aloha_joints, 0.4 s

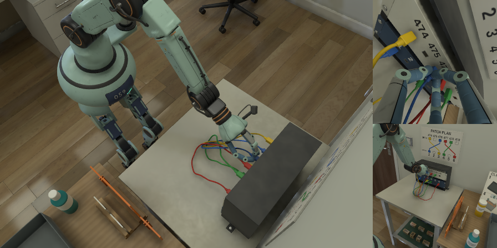R joints -7 39 104 15 -30 50, 690 63 157, 86 -1 -51, 25 -87 43, 5, tips 0 -14 146, 0 1 139, -12 11 146. Torso joints 285. Base. Camera 825 -349 1016, -38 35 -86, 74 67 -5
[-0.130, 0.673, 1.815, 0.261, -0.517, 0.877, 0.03, 0.000, -0.014, 0.146, 0.000, 0.001, 0.139, -0.012, 0.011, 0.146, 0.285, 0.000, 0.000, 0.000]

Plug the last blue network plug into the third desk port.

[-0.130, 0.673, 1.817, 0.261, -0.516, 0.876, 0.08, 0.000, -0.017, 0.146, 0.003, 0.003, 0.140, -0.015, 0.012, 0.146, 0.285, 0.000, 0.000, 0.000]
